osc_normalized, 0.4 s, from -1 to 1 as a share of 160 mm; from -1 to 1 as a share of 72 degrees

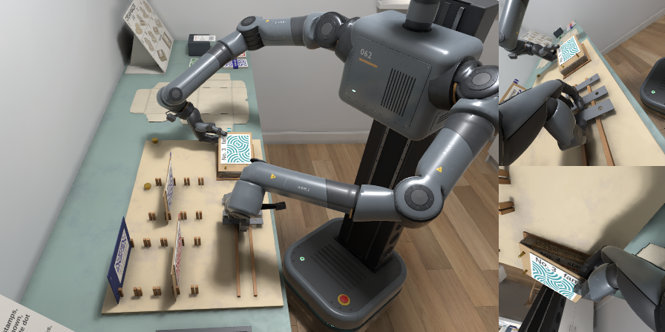R 362 -394 77, -65 76 -9, -5 -16 -99, 3, tips 17 37 124, 24 57 125, 6 56 125, -14 42 56. L 514 -80 29, 0 -1 -100, 39 92 -1, 7, tips 17 -29 107, 25 -61 109, 6 -44 67, -13 -41 59. Base. Camera 924 459 814, -48 -59 -65, -80 60 3

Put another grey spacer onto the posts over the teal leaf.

[-0.139, -0.197, 0.091, -0.016, -0.029, 0.003, 0.73, 0.001, -0.037, 0.002, 0.007, 0.031, 0.001, 0.000, 0.030, 0.001, -0.001, -0.008, 0.034, -0.028, -0.046, 0.203, 0.000, 0.000, 0.000, 1.00, -0.005, -0.013, 0.002, 0.000, 0.000, 0.000, 0.000, -0.003, -0.006, -0.001, -0.006, -0.006, 0.000, 0.000, 0.001]
